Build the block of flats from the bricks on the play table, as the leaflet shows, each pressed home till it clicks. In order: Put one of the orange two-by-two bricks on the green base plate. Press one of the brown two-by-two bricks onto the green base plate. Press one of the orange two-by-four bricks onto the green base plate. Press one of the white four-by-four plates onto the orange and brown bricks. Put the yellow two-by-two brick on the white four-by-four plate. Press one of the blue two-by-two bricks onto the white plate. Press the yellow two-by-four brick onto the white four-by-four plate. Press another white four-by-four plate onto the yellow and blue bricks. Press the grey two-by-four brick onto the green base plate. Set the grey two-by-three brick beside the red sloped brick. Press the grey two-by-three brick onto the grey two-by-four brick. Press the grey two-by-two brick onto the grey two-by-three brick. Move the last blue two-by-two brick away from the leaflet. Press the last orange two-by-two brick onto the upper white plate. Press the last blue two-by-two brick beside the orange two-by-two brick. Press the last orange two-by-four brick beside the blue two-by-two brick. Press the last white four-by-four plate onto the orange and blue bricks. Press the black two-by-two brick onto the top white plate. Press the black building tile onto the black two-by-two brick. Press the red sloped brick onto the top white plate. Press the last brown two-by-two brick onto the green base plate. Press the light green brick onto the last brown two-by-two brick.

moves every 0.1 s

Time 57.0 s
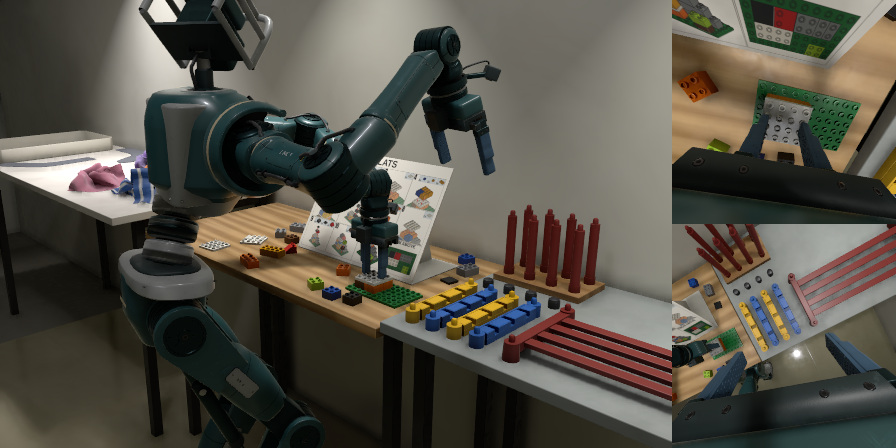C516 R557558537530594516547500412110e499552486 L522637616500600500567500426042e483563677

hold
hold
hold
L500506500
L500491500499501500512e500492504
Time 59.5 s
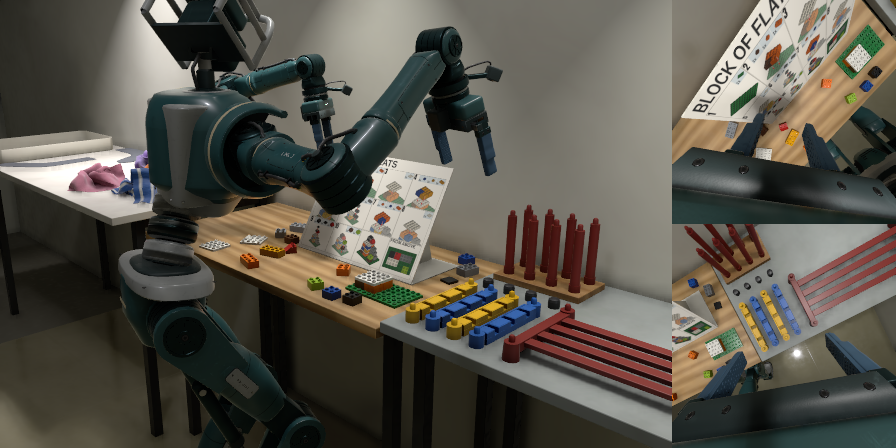C516 R558558537530594516547500412110e499552486 L492574690518598492462500407054e423541731

L490490552500519497500
L495492553499519498500
L501496554499519498500
L507502554499518497500
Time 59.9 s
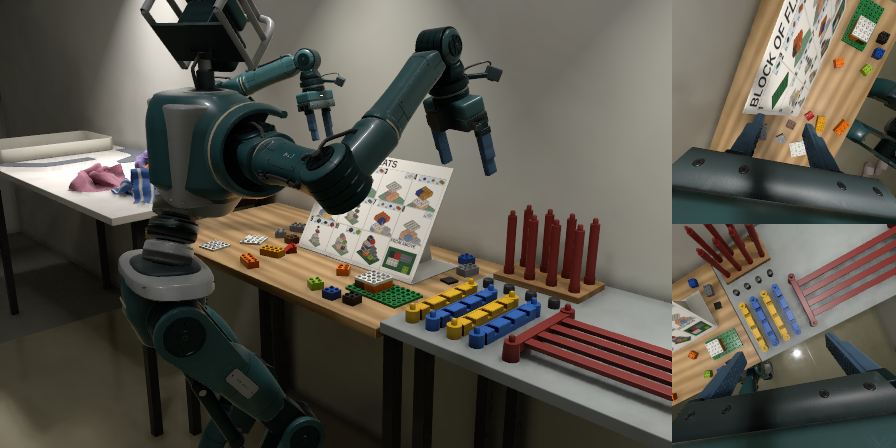C516 R558558537530594516547500412110e499552486 L490571713518597485438499421054e412545733

L510512550500516498500
L512523545500515498500
L512535536500515498500e506508500
L511543528499514498500
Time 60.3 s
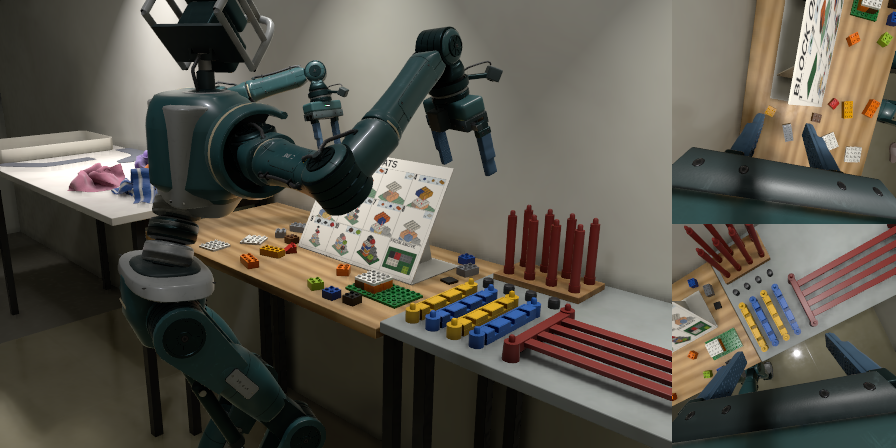C516 R558558537530594516547500412110e500553487 L494583730517596479422500437054e413549733

L510549521499513499500
L508553516499512499500
L505556511499512498500
L503555507499511498500
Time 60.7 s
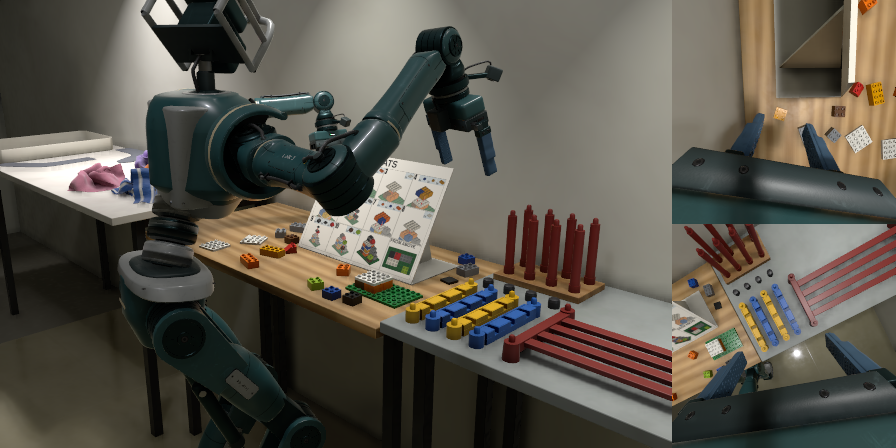C516 R558558537530594516547500412110e500553487 L497605737514595473412500452054e417556733

L503555505500509499500e508517498
L502555503500507500500e508516497
L501548502500504500500e507515497
L500539501
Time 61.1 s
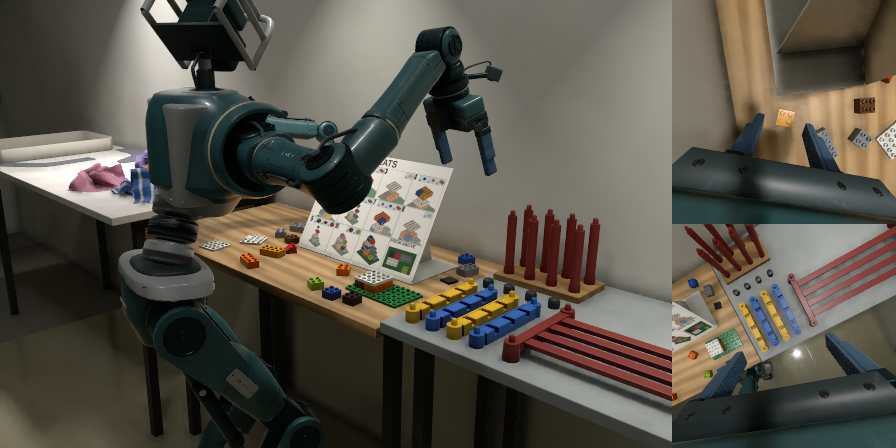C516 R558558537530594516547500412110e499552486 L498627738512595471408500460054e420564732

L500527500
L500516500
L500507500
hold
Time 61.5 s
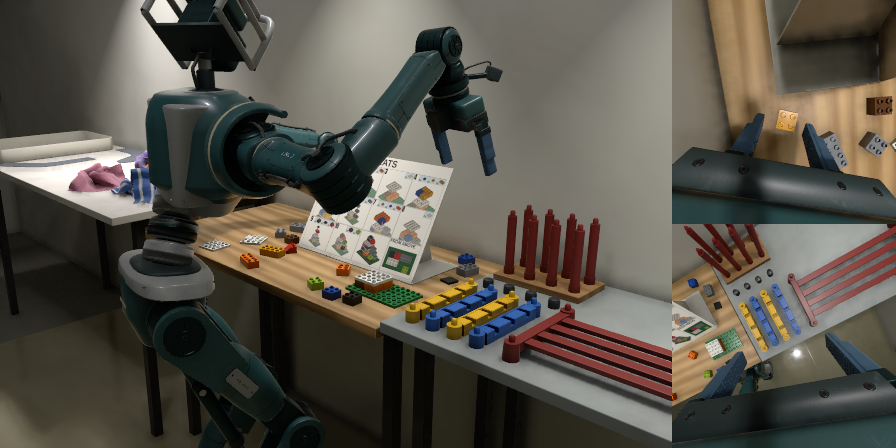C516 R558558537530594516547500412110e499552486 L498634738512595471408500460054e421567731

hold
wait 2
L498508497
L496517495
L496521496
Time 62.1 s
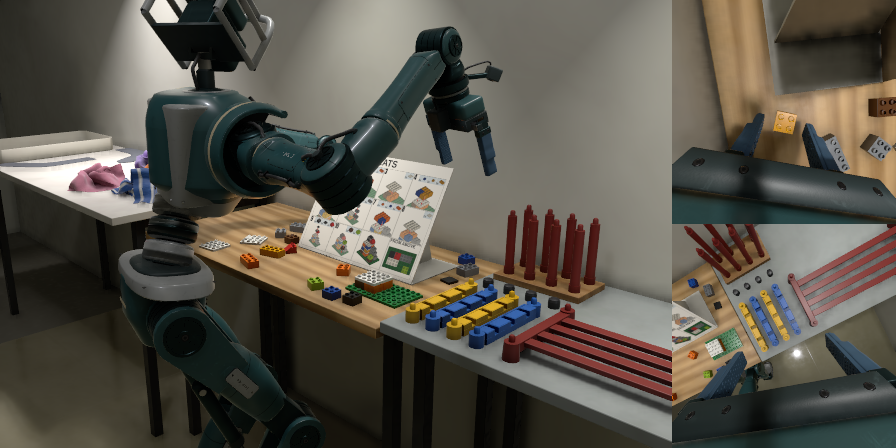C516 R558558537530594516547500412110e499552486 L497637737512595472408500460054e421568731

L498518499
L500513500
L500508500
hold
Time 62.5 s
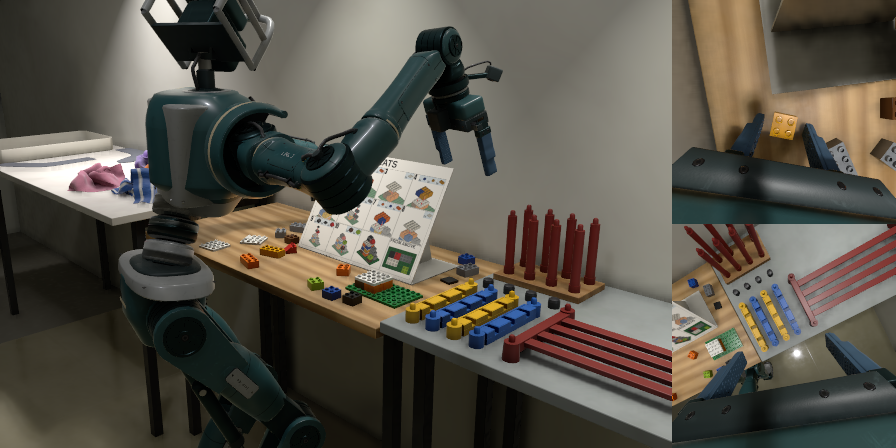C516 R558558537530594516547500412110e499552486 L497643737512595472408500460054e421571731

hold
L500500500500500500460
L500500500500500500460
L500500500500500500460
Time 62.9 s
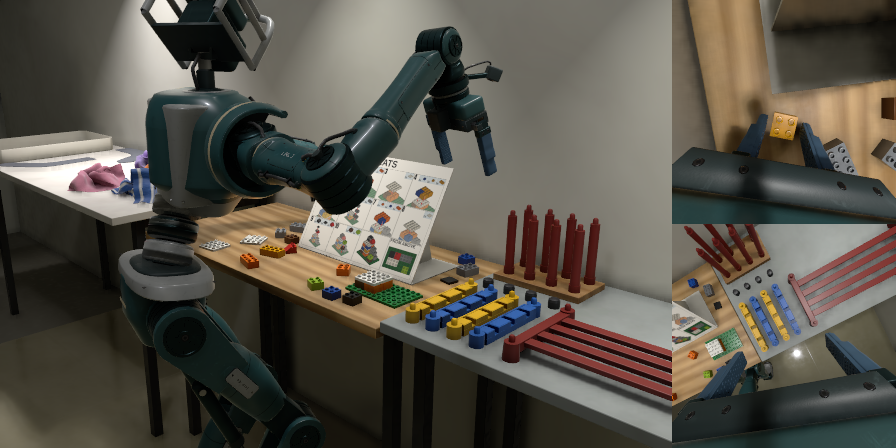C516 R558558537530594516547500412110e499552486 L497643737512595472408500460041e421571731

L500500500500500500460
hold
hold
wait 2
L500490500
